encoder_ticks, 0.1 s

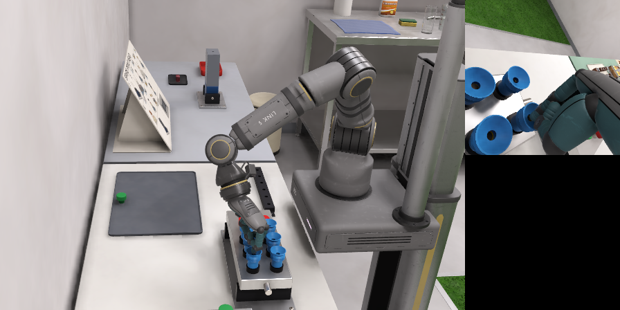R joints -67 35 -47 103 -115 -75 52, 351 287 130, 0 0 -100, -51 86 0, 0, tips 17 37 67, 14 42 105, 5 37 63. Torso joints 546. Base. Camera 545 1198 812, -14 -88 -45, -99 12 5
1283,2443,1518,3218,743,1197,2639,0,17,37,67,14,42,105,5,37,63,546,0,0,2048

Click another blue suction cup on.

1278,2385,1482,3256,702,1186,2645,0,17,37,67,14,43,105,5,37,63,547,0,0,2048
